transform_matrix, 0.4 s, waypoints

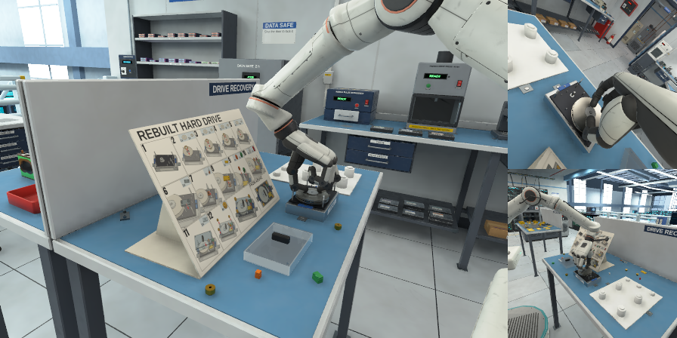R 612 -259 43, -3 -3 -100, -77 -63 5, 10, tips 24 44 155, 30 89 158, 9 61 97, -14 57 87, -30 57 78. Base. Camera 182 433 369, 66 -69 -31, -71 -70 4
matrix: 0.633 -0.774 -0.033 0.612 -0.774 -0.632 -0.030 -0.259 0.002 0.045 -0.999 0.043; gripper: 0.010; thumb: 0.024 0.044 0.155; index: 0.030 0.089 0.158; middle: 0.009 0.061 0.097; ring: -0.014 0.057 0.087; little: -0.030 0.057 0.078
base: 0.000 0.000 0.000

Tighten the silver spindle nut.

matrix: 0.416 -0.909 -0.034 0.614 -0.909 -0.415 -0.021 -0.260 0.005 0.039 -0.999 0.043; gripper: 0.000; thumb: 0.027 0.066 0.144; index: 0.030 0.066 0.145; middle: 0.009 0.062 0.091; ring: -0.014 0.059 0.081; little: -0.030 0.058 0.074
